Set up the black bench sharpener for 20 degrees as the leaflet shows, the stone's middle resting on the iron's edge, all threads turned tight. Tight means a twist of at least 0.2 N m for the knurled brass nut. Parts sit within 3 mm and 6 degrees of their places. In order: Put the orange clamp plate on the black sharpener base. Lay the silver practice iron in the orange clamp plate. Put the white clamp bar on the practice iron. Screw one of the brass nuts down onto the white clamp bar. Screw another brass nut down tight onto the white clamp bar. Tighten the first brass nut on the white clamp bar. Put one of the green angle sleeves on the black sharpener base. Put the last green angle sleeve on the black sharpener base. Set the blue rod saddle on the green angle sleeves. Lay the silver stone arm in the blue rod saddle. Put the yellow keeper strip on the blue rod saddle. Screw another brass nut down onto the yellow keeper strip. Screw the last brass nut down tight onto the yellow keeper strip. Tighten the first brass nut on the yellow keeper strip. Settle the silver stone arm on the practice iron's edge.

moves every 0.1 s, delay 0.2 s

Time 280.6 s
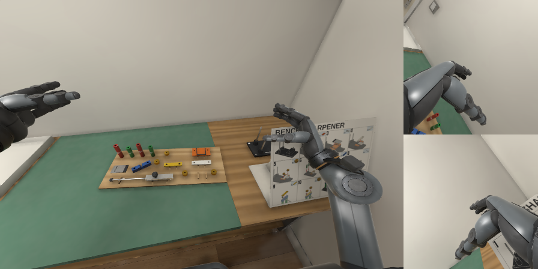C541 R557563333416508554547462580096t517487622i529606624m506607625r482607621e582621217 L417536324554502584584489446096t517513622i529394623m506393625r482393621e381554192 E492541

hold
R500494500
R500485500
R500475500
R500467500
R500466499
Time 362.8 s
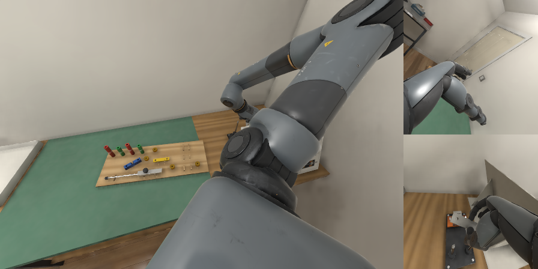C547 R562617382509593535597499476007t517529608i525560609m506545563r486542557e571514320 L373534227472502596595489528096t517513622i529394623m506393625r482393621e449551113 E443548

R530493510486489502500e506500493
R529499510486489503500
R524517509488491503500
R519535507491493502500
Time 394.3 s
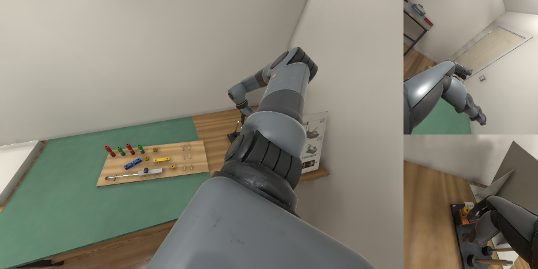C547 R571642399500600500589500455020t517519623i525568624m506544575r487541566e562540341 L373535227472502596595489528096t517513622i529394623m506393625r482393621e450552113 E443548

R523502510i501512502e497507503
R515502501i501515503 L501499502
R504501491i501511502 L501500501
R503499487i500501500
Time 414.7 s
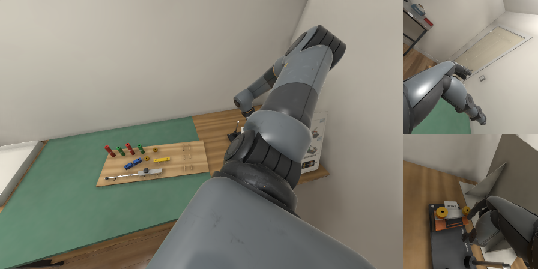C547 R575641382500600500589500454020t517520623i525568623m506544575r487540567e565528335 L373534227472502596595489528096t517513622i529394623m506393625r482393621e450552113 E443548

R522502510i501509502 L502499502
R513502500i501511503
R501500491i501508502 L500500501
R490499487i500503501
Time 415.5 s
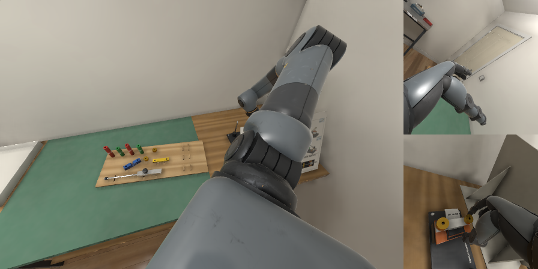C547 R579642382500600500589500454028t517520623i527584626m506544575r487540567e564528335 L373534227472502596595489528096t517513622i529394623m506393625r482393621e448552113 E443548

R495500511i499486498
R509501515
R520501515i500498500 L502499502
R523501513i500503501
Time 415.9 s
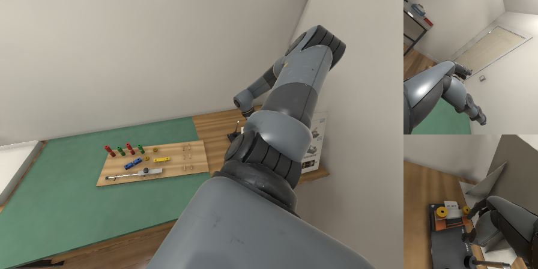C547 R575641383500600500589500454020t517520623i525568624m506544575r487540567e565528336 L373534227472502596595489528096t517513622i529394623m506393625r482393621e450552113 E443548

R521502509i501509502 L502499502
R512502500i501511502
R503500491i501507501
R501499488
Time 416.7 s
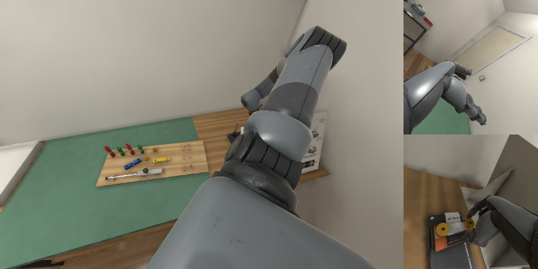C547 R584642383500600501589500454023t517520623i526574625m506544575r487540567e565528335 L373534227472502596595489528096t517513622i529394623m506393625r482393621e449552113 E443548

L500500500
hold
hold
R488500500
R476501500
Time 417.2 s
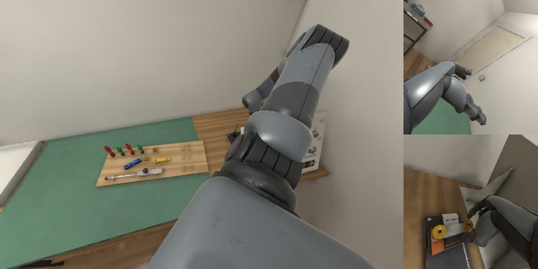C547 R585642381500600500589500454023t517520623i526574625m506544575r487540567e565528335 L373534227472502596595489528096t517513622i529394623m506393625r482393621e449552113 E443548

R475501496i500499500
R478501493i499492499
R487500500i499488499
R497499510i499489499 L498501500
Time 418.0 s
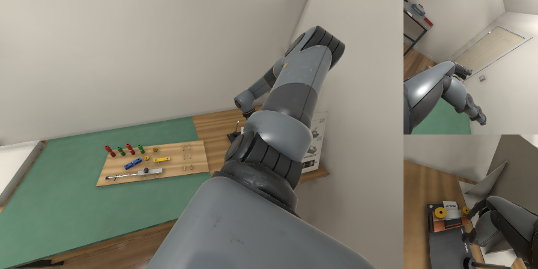C547 R576642382499600500589501453019t517520623i525566623m506544575r487540567e565529337 L373535227472502596595489528096t517513622i529394623m506393625r482393621e450552114 E443548

R514503501i501515503 L502499502
R502500490
R490498485i500503500
R480499486 L498501497
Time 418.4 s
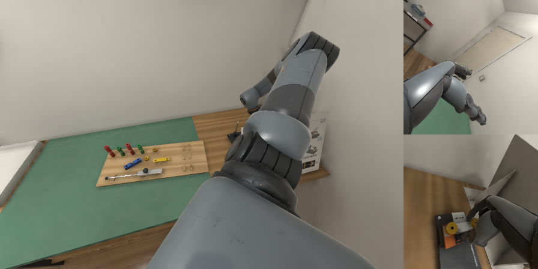C547 R583643386500600500589500454021t517520623i526570625m506544575r487540567e564531336 L373534227472502596595489528096t517513622i529394623m506393625r482393621e448552113 E443548

R477500487
R479500490i499491499
R486500501i499487499 L499500500
R497500511i499489499
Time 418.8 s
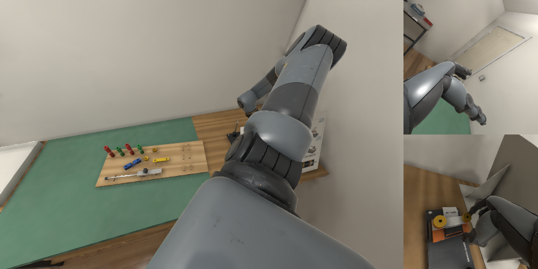C547 R578642380500600500589500454027t517520623i527583625m506544575r487540567e564528335 L373534227472502596595489528096t517513622i529394623m506393625r482393621e448552113 E443548

R509501515
R519501518i500497500
R526501518i500504501
R524503514i501512503 L503499504
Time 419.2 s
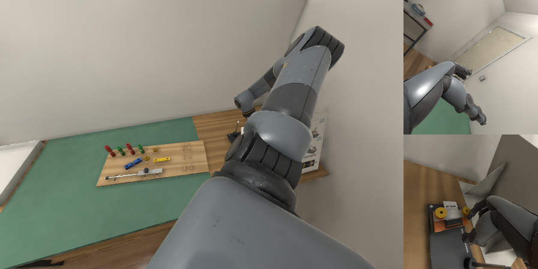C547 R576642382499600500589500453019t517520623i525566624m506544575r487540567e565529337 L373534227472502596595488528096t517513622i529394623m506393625r482393621e450552114 E443548

R515503501i501515503 L503499503
R502501490i501510501
R490498486i500503500
R481498486i500499500
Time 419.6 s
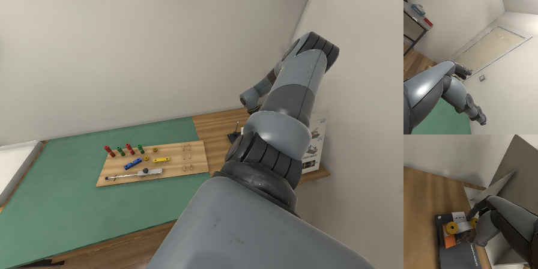C547 R583643386500600500589500454021t517520623i526571625m506544575r487540567e564531336 L373534227472502596595489528096t517513622i529394623m506393625r482393621e448552112 E443548

R478500487 L499500499
R479501490i499490499e503498497
R486500501i499487499 L499501499
R496500511i499489498 L498501499
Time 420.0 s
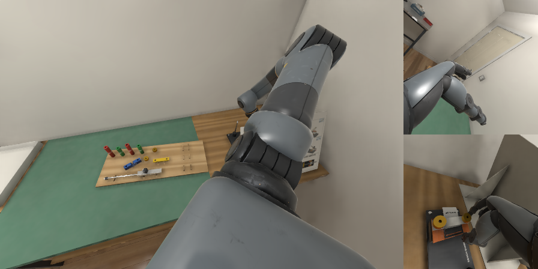C547 R578642380500600500589500454027t517520623i527582626m506544575r487540567e564528335 L373534227472502596595489528096t517513622i529394623m506393625r482393621e448552113 E443548

R510501515
R519501518500499500500
R525501523i500499500 L503499505
R527502523i501508502
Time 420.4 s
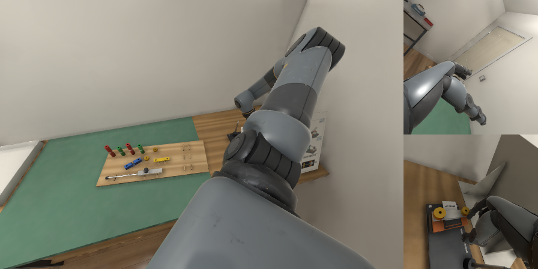C547 R576642381500600499588500453020t517520623i526569624m506544575r487540567e565529337 L373534227472502596595488528096t517513622i529394623m506393625r482393621e450552114 E443548

R518505505i501514504 L504498507
R504501490i501512503 L502499502
R490496484i501505501
R480496485 L497501495
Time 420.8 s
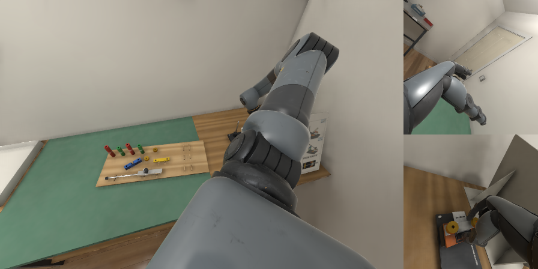C547 R583643386500600499589500454020t517520623i525568624m506544575r487540567e564531335 L373534227472502596595489528096t517513622i529394623m506393625r482393621e448552112 E443548

R477500487 L498501498
R479502491i499491499 L500500501
R487502502i499488499 L500500501
R498500511i499491499
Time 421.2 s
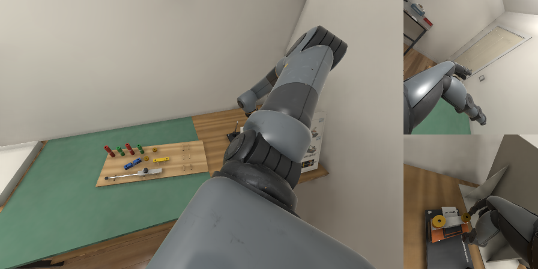C547 R578642381500600500589500454027t517520623i527582625m506544575r487540567e565528336 L373534227472502596595489528096t517513622i529394623m506393625r482393621e448552114 E443548

R509500515i499493499
R518500519
R524500525i500496499 L502499505
R527500530i500499500
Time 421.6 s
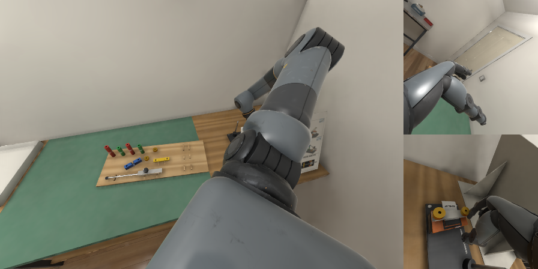C547 R576643381500600498588499453022t517520623i526572625m506544575r487540567e565530337 L373534227472502596595488528096t517513622i529394623m506393625r482393621e449552114 E443548

R503507507499500501500t500501500 B500500500
R502507508i501506501
Ri501505501
R506503507i501508501
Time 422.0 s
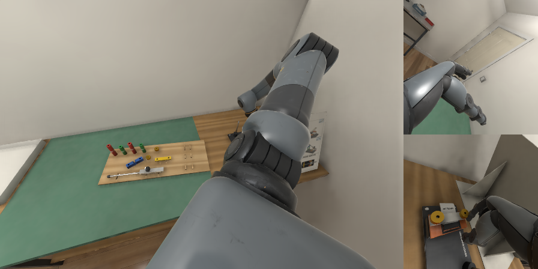C547 R579642382499600497586500449019t517520623i525566624m506544575r487540567e566531340 L373535228472501596595488528096t517513622i529394623m506393625r482393621e451553116 E443548

Ri501510501
R507504507500498500500i501510501
R507503506i501511502
R506503505i501512502
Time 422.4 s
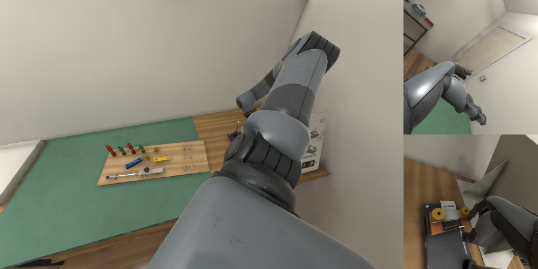C547 R578643381498600496587499450018t517520623i525566624m506544575r487540567e565531338 L373535227472502596595488528096t517513622i529394623m506393625r482393621e450552115 E443548

R506502504i501513502
R506502503
R505502503i501513501
R505501503i501513501
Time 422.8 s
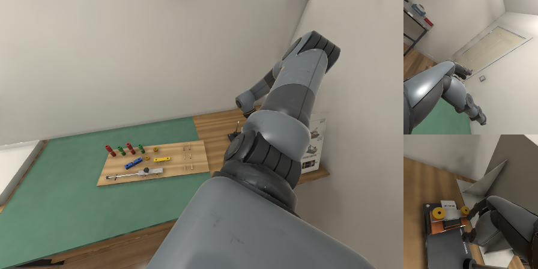C547 R577643380499600495587499450019t517520623i525568624m506544575r487540567e565531337 L373534227472502596595488528096t517513622i529394623m506393625r482393621e450552114 E443548

R504501502i501513501
R505501501
R504500500
R505497500t500499500i501511500 L502499500
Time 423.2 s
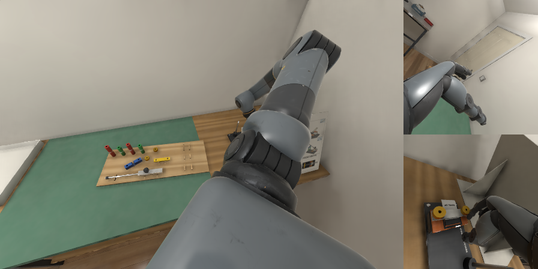C547 R576643380499600496587499451021t517520623i526572625m506544575r487540567e565530337 L373534227472502596595489528096t517513622i529394623m506393625r482393621e449552113 E443548

R504491501
R504486501i500502499
R507485502501498500500i500498500
R512488502502498500500i500494500 L499501499
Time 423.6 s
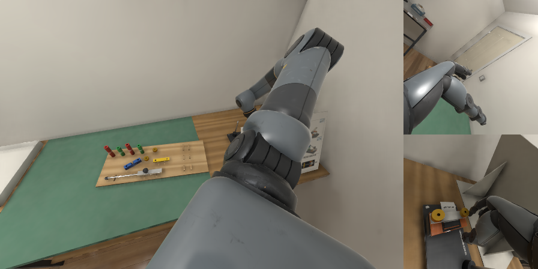C547 R577642380499600495587499451027t517520623i527583626m506544575r487540567e564529335 L373534227472502596595489528096t517513622i529394623m506393625r482393621e449552113 E443548

R518493502502498499500i499492500
R519500502502498499500i499492499
R517507502502499499500
R512511501502499500500i500498500
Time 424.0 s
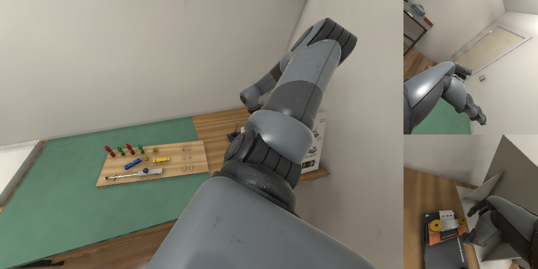C547 R582636381499600498588500453025t517519623i526578625m506544575r487540567e566525333 L373534227472502596595489528096t517513622i529394623m506393625r482393621e449553113 E443548

R506512500 L499500501
R502510499
R500506499 L500500500
R500503500
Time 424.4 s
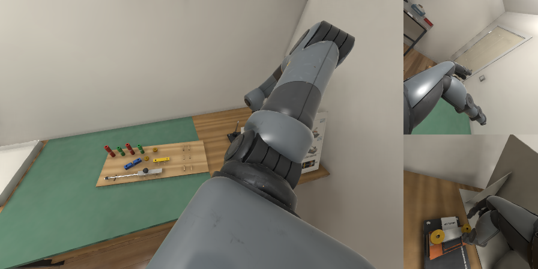C547 R587641381499600500589501455023t517520623i526574625m506544575r487540567e565526334 L373534227472502596595489528096t517513622i529394623m506393625r482393621e449552113 E443548

hold
hold
hold
R499492500
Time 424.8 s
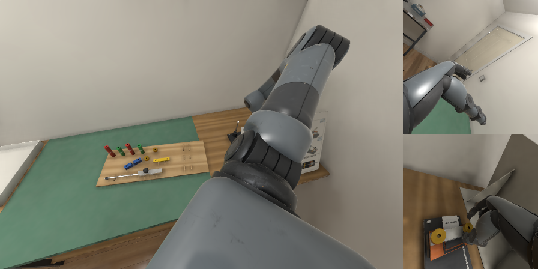C547 R587642381499600500589501455023t517520623i526574625m506544575r487540567e565528335 L373534227472502596595489528096t517513622i529394623m506393625r482393621e449552113 E443548

R500483500
R500477499
R499477499
R500485500
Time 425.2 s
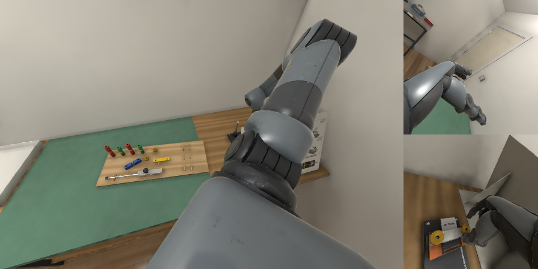C547 R587638381500600500589500455023t517520623i526574625m506544575r487540567e566525333 L373534227472502596595489528096t517513622i529394623m506393625r482393621e449552113 E443548

hold
hold
hold
R500500500
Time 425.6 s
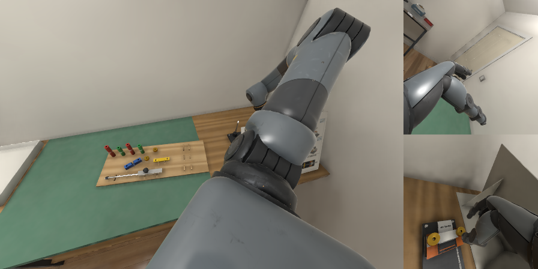C547 R587632381499600500589501455023t517520623i526574625m506544575r487540567e566521331 L373534227472502596595489528096t517513622i529394623m506393625r482393621e449552113 E443548

Rt500497501i500504501m500500504
Rt500487502i501514502m500506522
Rt500476501i502526500m500529543
Rt500473498i503526498m500552543
Rt500480497m500552526
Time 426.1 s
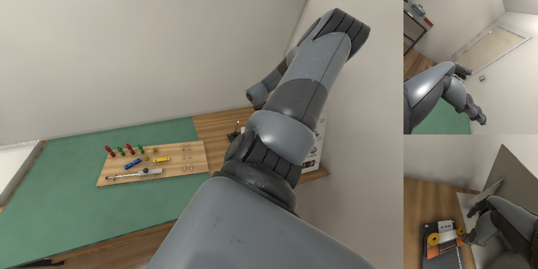C547 R587632381499600500589501455030t517515624i526579626m506544582r487540567e566521331 L373534227472502596595489528096t517513622i529394623m506393625r482393621e449552113 E443548

Ri501508498m500538507
Rm500518500
hold
hold
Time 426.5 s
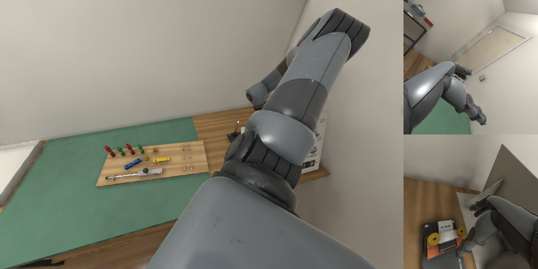C547 R587632381499600500589501455096t517488622i529604624m506599625r487540567e566521330 L373534227472502596595489528096t517513622i529394623m506393625r482393621e449552113 E443548

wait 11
R500499500t500504502i500498501
R500493500t500509502i499490501m500494500
R500487500t500514502i499485501m500489500
R499490500500498500500i499487500m500489500
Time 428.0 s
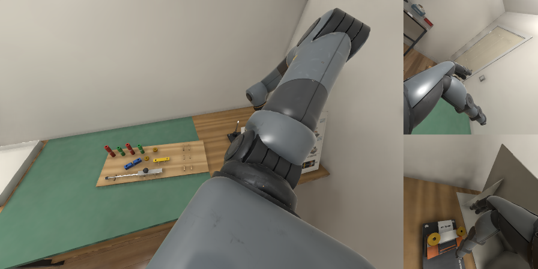C547 R587632381500600500589501455096t517488622i529606624m506607625r487540567e566521330 L373534227472502596595489528096t517513622i529394623m506393625r482393621e449552113 E443548

R498497501500495500500i499489500m500489500
R498503502499494500500i499488500m500489500
R499506502499495499500t500497499i499488500m500488500
R499507502500495499500t500487498i499489500m500488500
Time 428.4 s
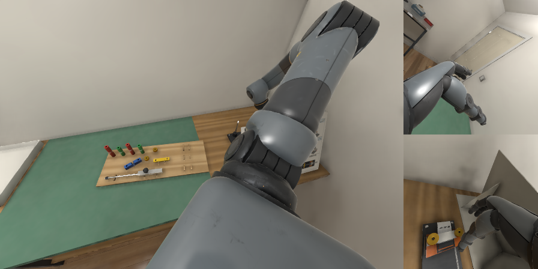C547 R587629382499600500591501458074t517502625i527589625m506594625r487540567e566519329 L373534227472502596595489528096t517513622i529394623m506393625r482393621e449552113 E443548

R499508501500494500500i500495500m500488500
R499511501500494500500i500495500m500493500
R499515501500495500500t500507501i500499500m500501500r500500499
R499516501500497500500t500504501i500498500m500498500r500499500
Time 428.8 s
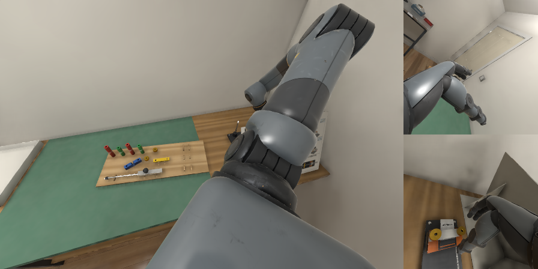C547 R586632382500600499594500466068t517493624i526576625m506579625r487540567e566520330 L373534227472502596595489528096t517513622i529394623m506393625r482393621e449552113 E443548

R499516501500498500500t500509500m500496500r500499500
R500514500t500510500r500500501
R500511499
R500507500t500510500r500501500
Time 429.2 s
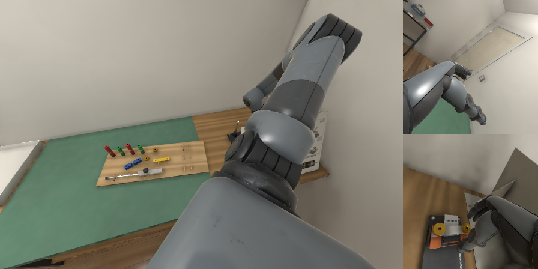C547 R586639383500600499596500471061t517497624i526574625m506576625r487540567e565524332 L373534227472502596595489528096t517513622i529394623m506393625r482393621e449552113 E443548

R500504500t500510500
Rt500510500
Rt500511500
Rt500503499i500498499m500498499r500500499
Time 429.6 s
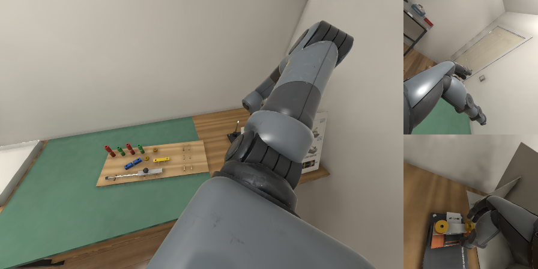C547 R586642383500600499596500471047t517510624i526573625m506573625r487541567e565526334 L373534227472502596595489528096t517513622i529394623m506393625r482393621e449552113 E443548

Rt500502500i500499500m500500499r500499500
Rt500502500
Rt500503500i500501501
Rt500503500i500498500m500498501
Rt500506500i499494500m500496501
Rt500506500
